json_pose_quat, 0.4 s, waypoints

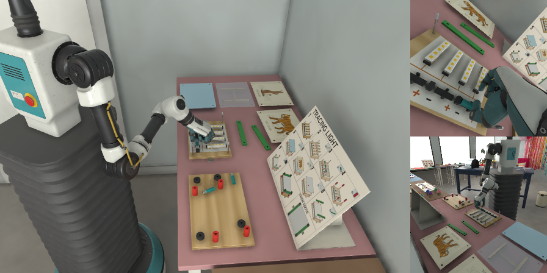R 347 -367 38, -1 0 -100, 48 -88 0, 11, tips 17 29 107, 18 65 108, 6 43 74, -10 40 66, -21 39 59. Base. Camera -586 -843 906, 70 35 -62, 45 -89 1
{"arm": {"position": [0.347, -0.367, 0.038], "rotation": [0.002, -0.969, -0.246, 0.002], "gripper": 0.011, "thumb": [0.017, 0.029, 0.107], "index": [0.018, 0.065, 0.108], "middle": [0.006, 0.043, 0.074], "ring": [-0.010, 0.040, 0.066], "little": [-0.021, 0.039, 0.059]}, "base": [0.000, 0.000, 0.000]}

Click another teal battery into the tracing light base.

{"arm": {"position": [0.357, -0.370, 0.080], "rotation": [0.002, -0.937, -0.350, 0.001], "gripper": 0.012, "thumb": [0.018, 0.029, 0.107], "index": [0.018, 0.066, 0.108], "ring": [-0.010, 0.040, 0.067]}}
